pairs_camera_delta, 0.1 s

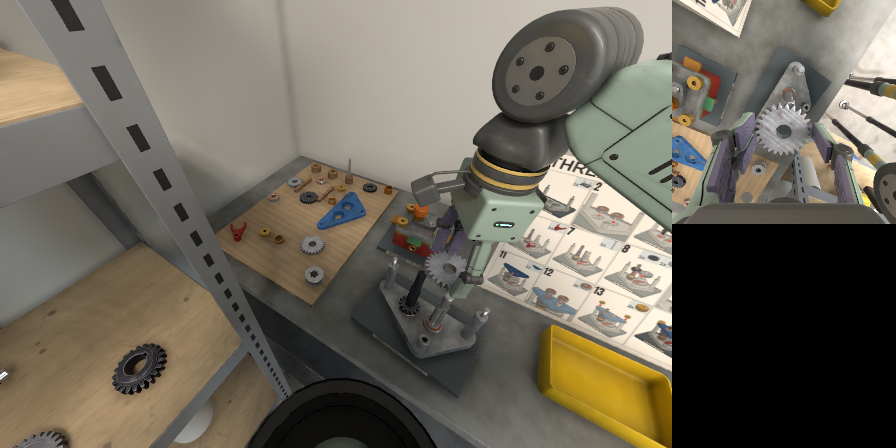R 168 58 358, 0 72 70, -10 69 -72, 68. Base. Head 3 44. Camera 492, 0 -72 -69

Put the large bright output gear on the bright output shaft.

position x=+12 y=+24 z=+8 rotation rx=-0.2 ry=+3.2 rz=+2.4 grip=-9 | base forward=+0 left=+0 turn_left=+0.0
